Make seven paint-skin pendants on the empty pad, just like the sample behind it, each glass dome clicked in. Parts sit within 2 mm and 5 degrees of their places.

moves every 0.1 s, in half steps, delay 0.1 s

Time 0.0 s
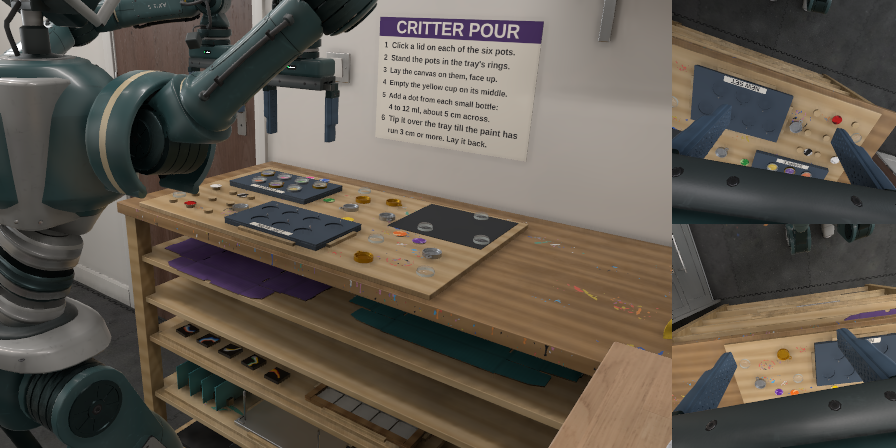C519 R485549505499600499415500552110e499491432 L438549574500600500415500552110e364506579

hold
B501500497
B503501490
B505502480
B508503470
B511503460
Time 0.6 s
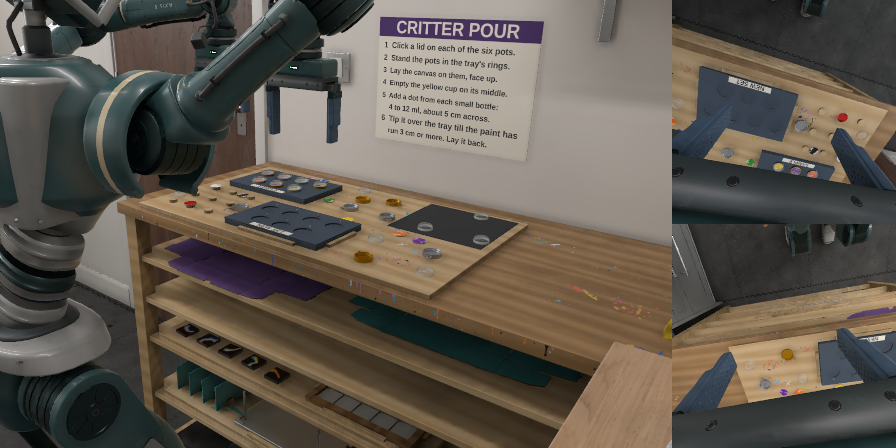C519 R486549503499600499417500556110e498491430 L442548573500600500417500555110e367506581

B514504452
B516504444
B517505437
B519505430
B520506425
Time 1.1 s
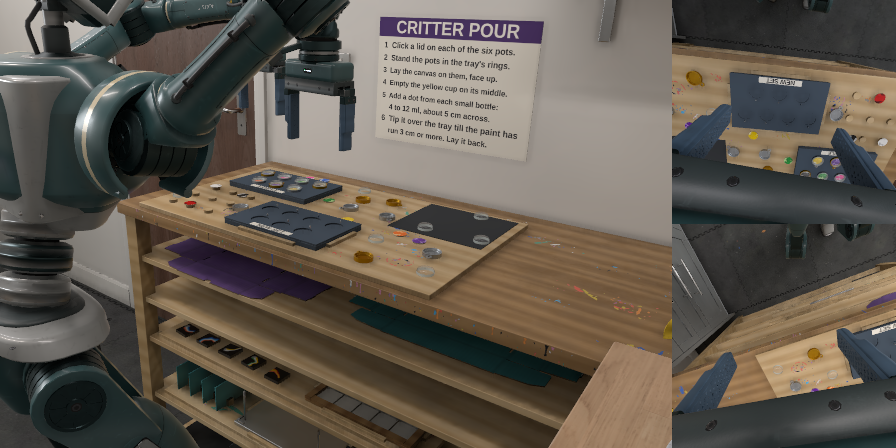C519 R494550490499600499430500571110e491491417 L464549568500600500430500571110e390506590

B522506422
B522506420
B523505419
B522505419
B522506420
